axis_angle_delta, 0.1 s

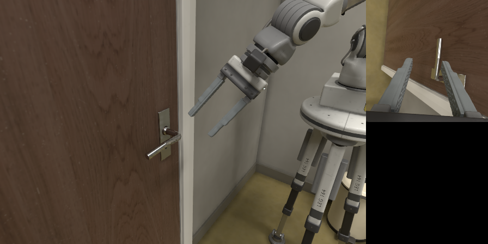R 663 -231 1108, 38 -50 -78, 1 -84 54, 48. Camera 1040 9 1324, -71 -55 -44, -62 79 -1

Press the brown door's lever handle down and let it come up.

done
